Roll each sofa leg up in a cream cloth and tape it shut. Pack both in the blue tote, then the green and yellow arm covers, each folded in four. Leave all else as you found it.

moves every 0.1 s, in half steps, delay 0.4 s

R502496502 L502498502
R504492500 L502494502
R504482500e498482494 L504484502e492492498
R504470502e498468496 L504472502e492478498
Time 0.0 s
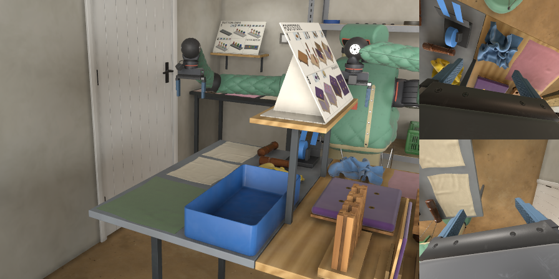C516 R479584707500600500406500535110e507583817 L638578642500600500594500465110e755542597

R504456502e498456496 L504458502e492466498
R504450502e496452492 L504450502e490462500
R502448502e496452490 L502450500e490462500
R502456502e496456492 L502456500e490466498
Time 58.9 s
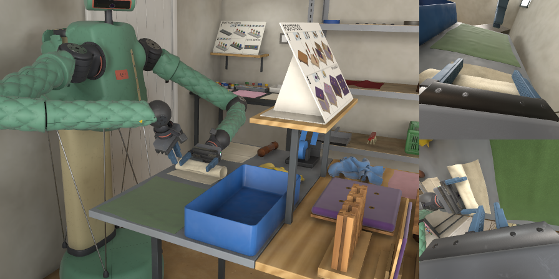C516 R472620594525587543457550425022e341560525 L485635616452526416413500550110e536609785

hold
hold
L500490504
L502482508
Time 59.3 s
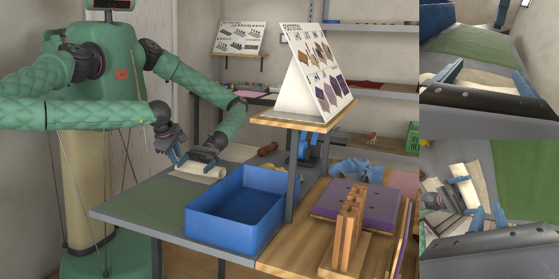C516 R472620594525587543457550425022e341560525 L483635612452526416413500550110e537608781

L510474522
L520474538
L527476552
L529482556
L523494546
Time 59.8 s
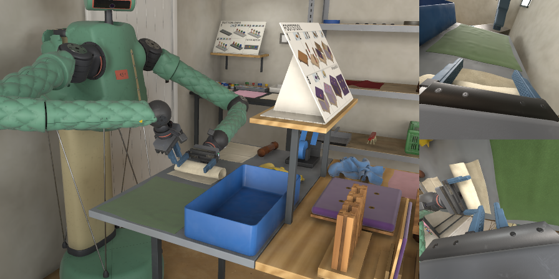C516 R472620594525587543457550425022e341560525 L484634612452526416413500550110e537607781

L516508530
L506512514
L500508502
L494502492
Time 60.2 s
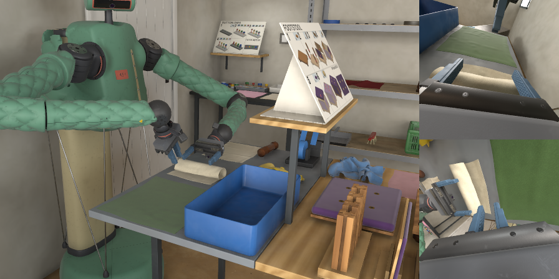C516 R472620594525587543457550425022e341560525 L489630622452526416413500550110e536606792

L490498486
L488498484
L486498480
L484500478
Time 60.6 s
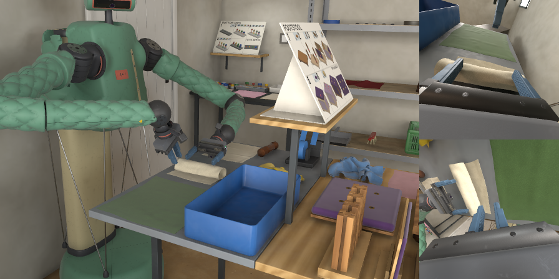C516 R472620594525587543457550425022e341560525 L491632625452526416413500550110e534608796

L482500476
L482500476e508498462
L480500472
L480502472
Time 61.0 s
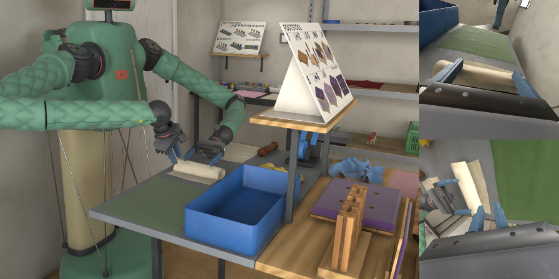C516 R472620594525587543457550425022e341560525 L489632622452525416413500550110e535608792

L482502472
L480500472
L480500472
L480500470
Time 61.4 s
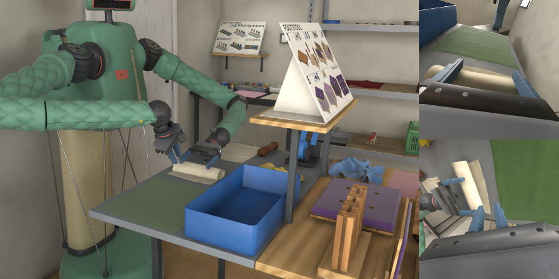C516 R472620594525587543457550425022e341560525 L486633616452526416413500550110e537607785

L482502472
L480500474
L482500476
L482500478
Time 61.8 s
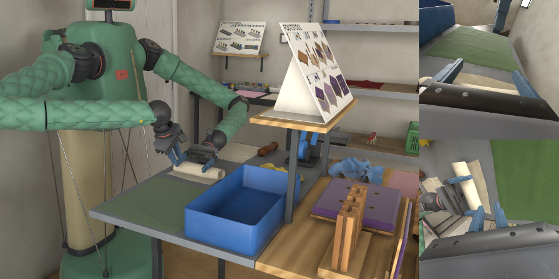C516 R472620594525587543457550425022e341560525 L481634609452525416413500550110e538607776

L484500478
L486500480e498504466
L486500484e498504472
L490498492e496506482
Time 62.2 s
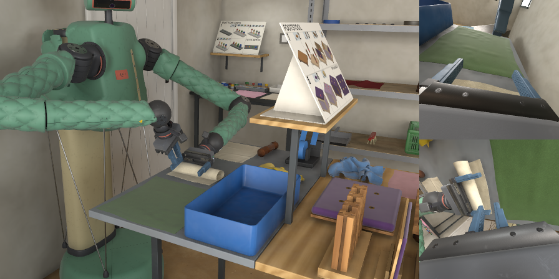C516 R472620594525587543457550425022e341560525 L478635602452526416413500550110e539606769

hold
hold
hold
R490496488 L498488504498500502500
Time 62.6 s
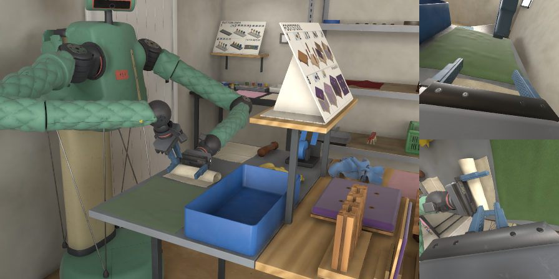C516 R472620594525587543457550425022e341561525 L475635597452526416413500550110e540604763

R482496470 L502478508496500502500
R475496456 L514470530492500504500
R471498452 L527468552488500506500
R471498452 L531476562488500508500
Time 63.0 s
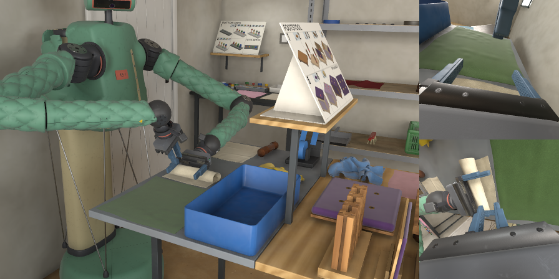C516 R472620594525587543457550425022e341560525 L475635597452526416413500550110e540604762

R471496450 L533484562488500508500
R475496454 L529492550
R480498464 L522496538496500502500
R488500478 L512496520
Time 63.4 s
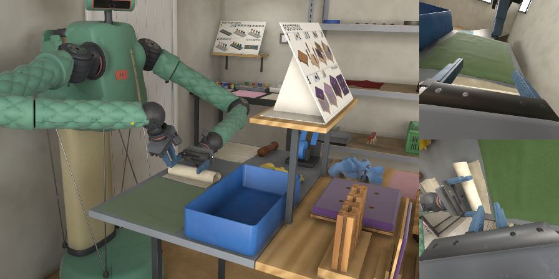C516 R467620585525586544457550425022e333557526 L478631603451520415413500550110e536611771

hold
L500498502
hold
hold
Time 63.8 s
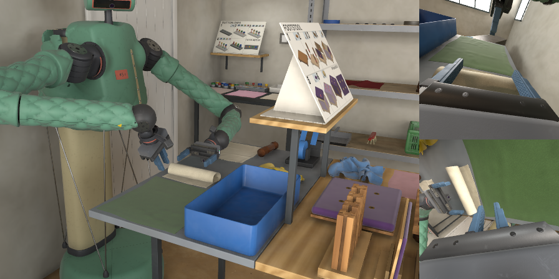C516 R462620575525586543457550425022e325554528 L484629614450514414413500550110e528620786

hold
R498494502
R498494504
hold
